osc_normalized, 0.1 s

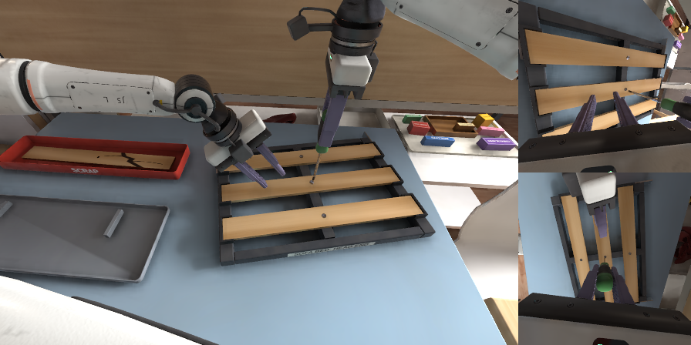R 539 -9 199, -1 1 -100, 99 14 -1, 29. L 496 91 83, 22 -48 -85, 50 -69 52, 41. Base. Head 16 48. Camera 146 21 497, 64 18 -75, 27 -96 0

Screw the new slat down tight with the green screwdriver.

[-0.003, 0.001, 0.000, -0.003, 0.003, 0.356, 1.00, 0.000, 0.000, 0.000, 0.000, 0.000, 0.000, 0.35, 0.000, 0.000, 0.000, 0.000, 0.000]
